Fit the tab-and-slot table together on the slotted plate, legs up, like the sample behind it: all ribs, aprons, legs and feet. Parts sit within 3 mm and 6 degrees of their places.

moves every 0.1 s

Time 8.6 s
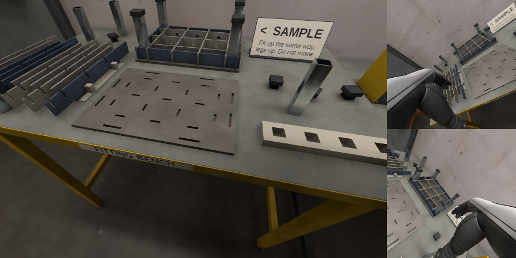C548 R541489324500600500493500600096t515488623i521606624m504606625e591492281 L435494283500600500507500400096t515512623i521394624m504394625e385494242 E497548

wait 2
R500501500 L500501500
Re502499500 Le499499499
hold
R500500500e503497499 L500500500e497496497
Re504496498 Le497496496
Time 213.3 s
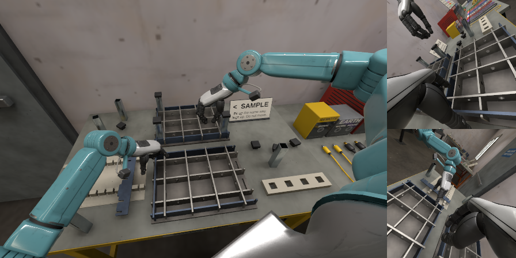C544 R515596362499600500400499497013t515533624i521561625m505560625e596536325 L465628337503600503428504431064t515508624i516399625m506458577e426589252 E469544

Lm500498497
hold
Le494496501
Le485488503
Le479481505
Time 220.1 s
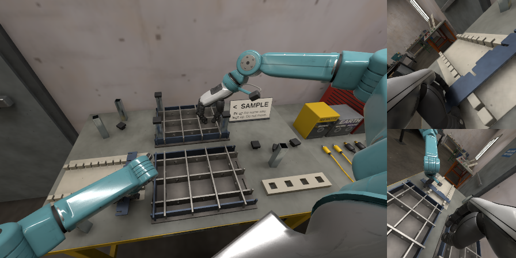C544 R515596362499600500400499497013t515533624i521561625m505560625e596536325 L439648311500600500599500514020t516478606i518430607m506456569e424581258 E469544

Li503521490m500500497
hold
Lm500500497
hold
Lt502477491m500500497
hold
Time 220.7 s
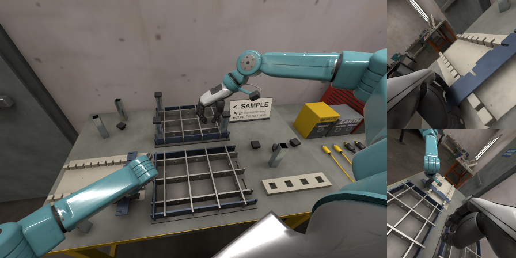C544 R515596362499600500400499497013t515533624i521561625m505560625e596536325 L439648311500600500599500514020t516478606i517430607m506456564e424581258 E469544

hold
L500498500499499500500
L500497500498499500500
L500496500498500499500
L500496500498500499500
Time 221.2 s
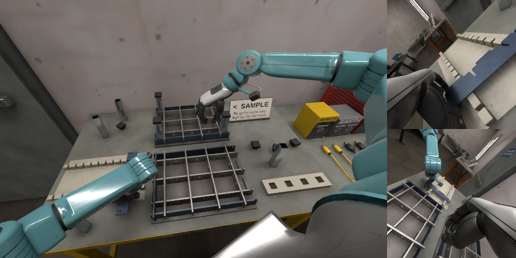C544 R515596362499600500400499497013t515533624i521561625m505560625e596536325 L439647311500600498599500514020t516478606i517430607m506456563e424581258 E469544

L500495500497500500500
L500494501496500500500
L501492501496500499500
L500492501496500499500
L500494500
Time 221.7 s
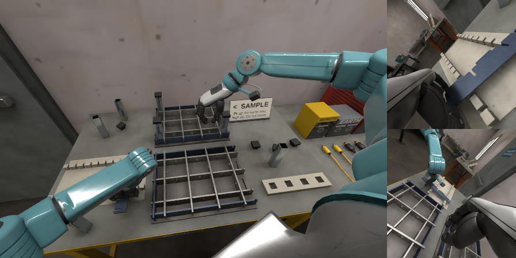C544 R515596362499600500400499497013t515533624i521561625m505560625e596536325 L439644311502600491599500514020t516478606i517430607m506456563e425579260 E469544

hold
hold
hold
L499496501499500495500
L499493501498499490500
L498490502497498486500e485493498
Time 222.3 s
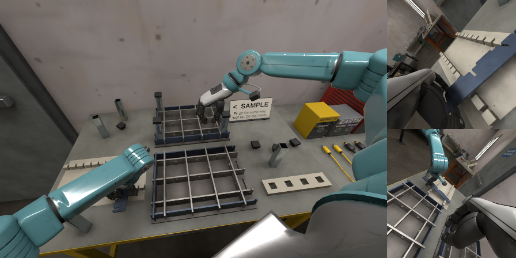C544 R515596362499600500400499497013t515533624i521561625m505560625e596536325 L439643311508599490599493515020t516478606i517430607m506456563e423578259 E469544

L498489502497498484500e484491498
L498487503497497482500e482488498
L498487502497496480500e482488497
L498488502497496479500
L497488503497496479500
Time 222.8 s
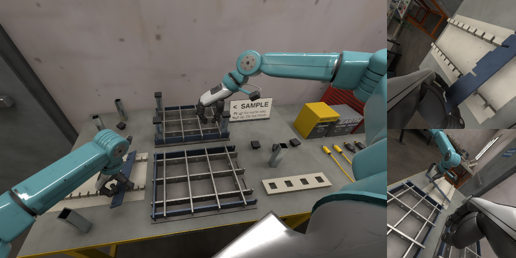C544 R515596362499600500400499497013t515533624i521561625m505560625e596536325 L440637312541590487590463521019t516478606i517430607m506456563e415573258 E469544

L496490502498495479500
L497492502500495479500
L497495501502495479500
L496497500502495480500
L496498500502495482500
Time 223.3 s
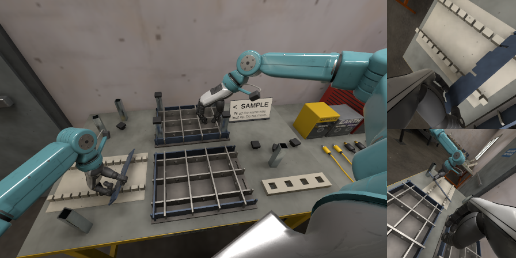C544 R515596362499600500400499497013t515533624i521561625m505560625e596536325 L439632313572569492568432528019t517478606i517430607m506456563e409575252 E469544

L497498500502495484500
L498499500502496486500
L498499500502497489500
L499499500501498493500
hold
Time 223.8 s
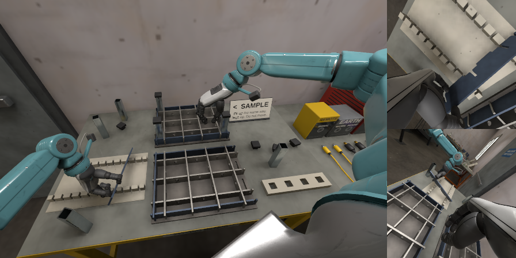C544 R515596362499600500400499497013t515533624i521561625m505560625e596536325 L439631314586551499549418529019t517477606i517430607m506456563e407578249 E469544

hold
R496499499500500501500t500497500i500503500m499504500
R490500497499500503500t500496500i500504500m499505500
R479504493497500505500
R469508490496499508500
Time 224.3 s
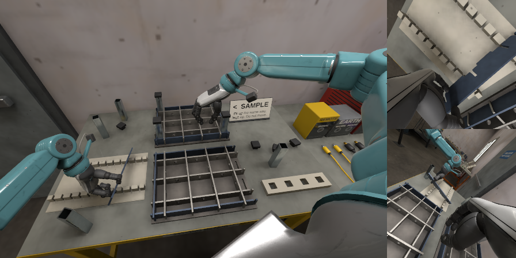C544 R510596360496600498400495497020t515529624i521565625m504565625e594537326 L439631314586551499549418530019t517477606i517430607m506456563e407578249 E469544

R460510487495499510500
R455512485494499512500
R453513484494499513500
R453513485494500513500e475515512
R453513486494500513500
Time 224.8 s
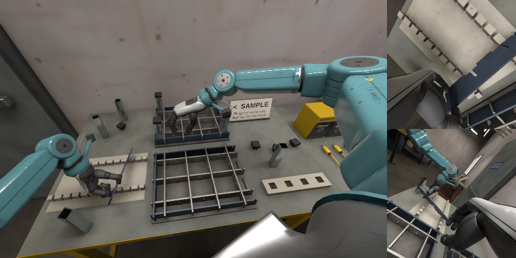C544 R486602352476596487403475497021t515529624i521565625m504565625e583543332 L439631314586551499549418530019t517477606i517430607m506456563e407578249 E469544

R452513485494499512500
R452513485494499512500
R453513485494500513500
R453514484494500513500e471544498
R454514485494500512500e470547493
